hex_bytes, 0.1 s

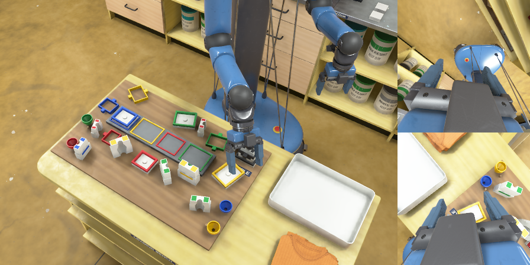R 147 1063 668, 10 81 -58, -89 -19 -42, 91. L 498 1081 1014, 0 100 0, -100 0 -8, 94. Base. Camera 1188, 0 80 60, 100 0 0

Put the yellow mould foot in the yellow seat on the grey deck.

7C181D82982A7767DA071800800800800800800000800800800
